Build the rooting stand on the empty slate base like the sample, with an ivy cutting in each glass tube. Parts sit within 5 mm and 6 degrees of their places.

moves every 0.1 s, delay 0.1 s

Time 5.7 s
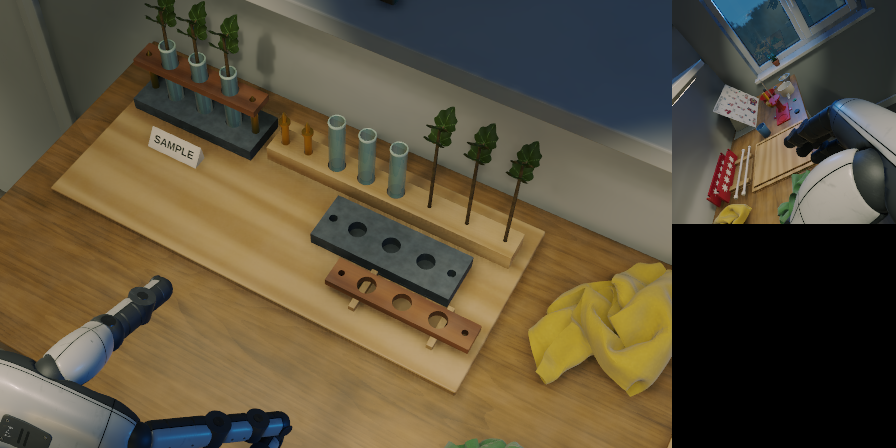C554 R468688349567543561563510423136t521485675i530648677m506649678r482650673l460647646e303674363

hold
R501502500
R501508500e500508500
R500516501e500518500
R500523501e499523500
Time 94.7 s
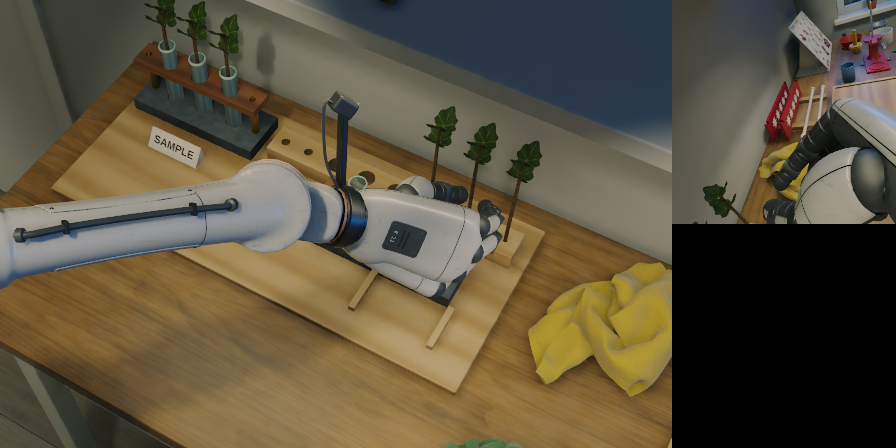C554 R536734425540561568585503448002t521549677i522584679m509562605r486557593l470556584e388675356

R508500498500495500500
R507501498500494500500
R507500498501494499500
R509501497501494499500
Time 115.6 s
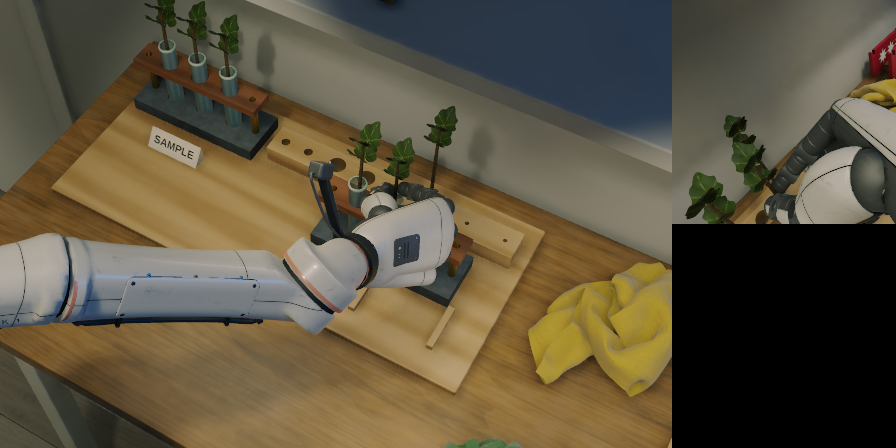C554 R516759448491557581600507507000t521553677i523579678m509563592r486560582l469558574e400680359

Rm500501505r500500504
Rm500500506r500499505l501498508
Rm500501506r500500505
Rm500500503r500500505l500500504
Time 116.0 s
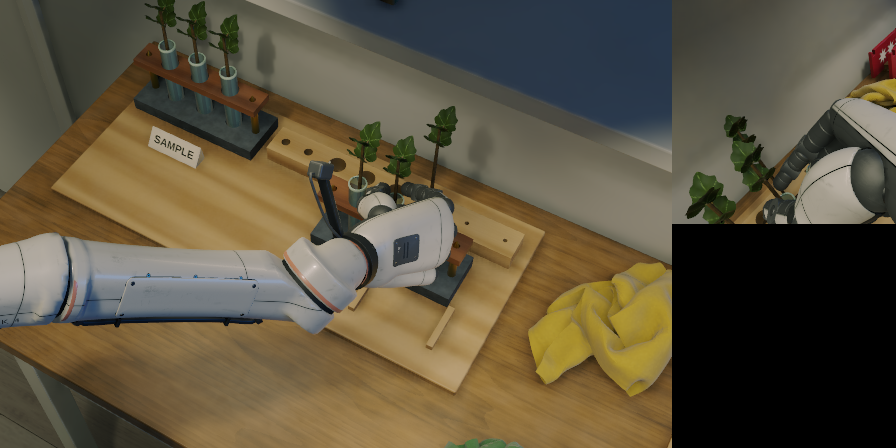C554 R516759448491557581600507506004t521549677i522585679m509563598r486559587l470556581e400680359

R499499498m500500503r500500503l500500503
R499497494m499500503r500500503
R502495489
R507494484500498500500m500500503r500499502l501499502
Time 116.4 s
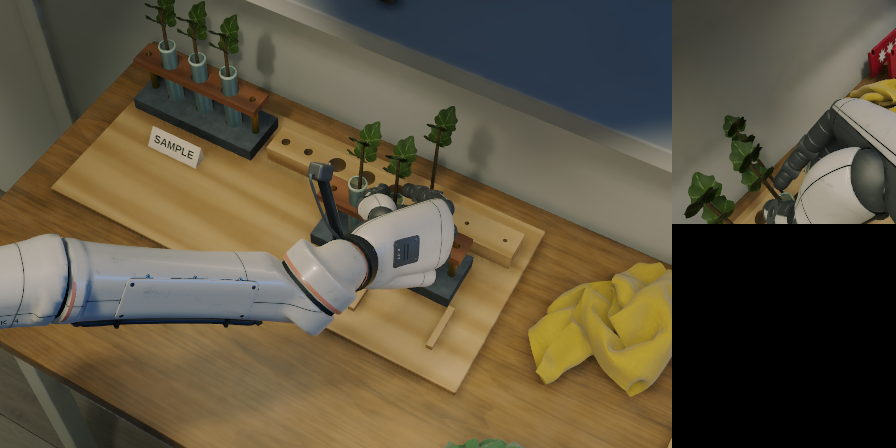C554 R516758446491557581600507506004t521549677i522585679m509563601r486559591l469556583e400680358

R512493483501496500500
R518494487502492500500m500499502r500499502
R522496494503488500500m500499502r500499502
R524497501504486499500
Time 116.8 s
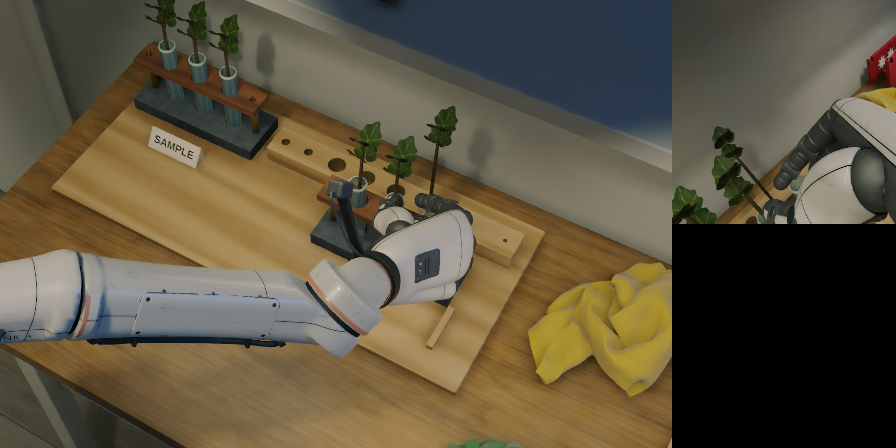C554 R522756440483556581599507516004t521549677i522585679m509563604r486558593l470555585e409684357

R524497506505484499500m500499501
R522497511506483499500
R520498513506484500500
R515499516505486500500
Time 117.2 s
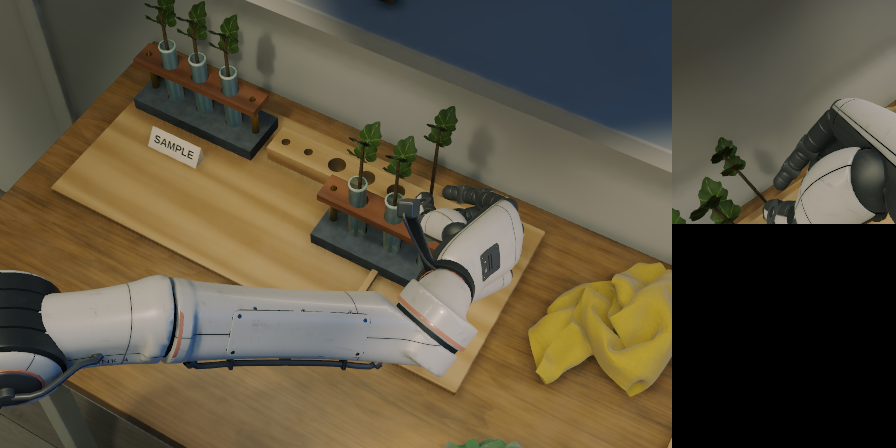C554 R532755444461550577590504543003t521549677i522585679m509562605r486557594l470555585e429700359

R513499518505487499500
R510499518504489499500
R508500518504491500500
R505500517503494500500
